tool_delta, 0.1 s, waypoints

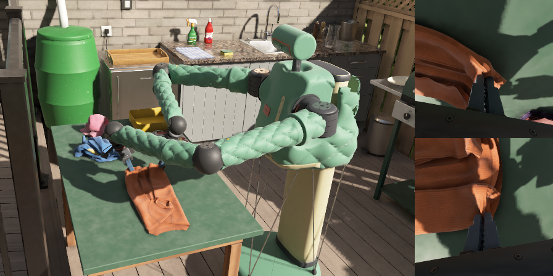R -150 1003 1754, -32 94 -11, -42 -3 91, 4. L -284 1001 1703, 30 94 17, -41 -3 91, 3. Base. Camera 1856, 3 44 90, 100 -7 0

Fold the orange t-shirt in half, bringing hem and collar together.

R522469448494500497497 L482469446494500502498 B500500499
